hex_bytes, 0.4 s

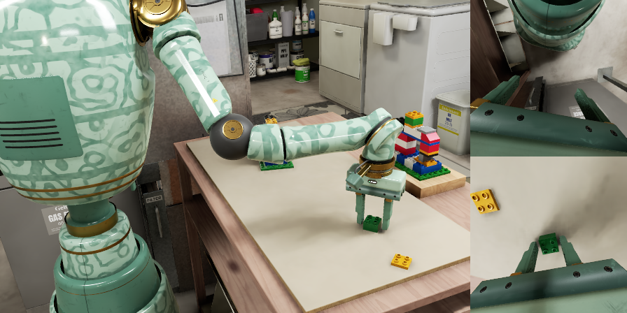R 260 539 806, 0 100 0, -85 0 53, 44. L -420 607 1182, 0 100 0, -100 0 7, 110. Base. Camera 1321, -3 41 91, 100 8 0

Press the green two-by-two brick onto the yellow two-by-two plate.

803803810800800800CB4800800800800800800000800800800
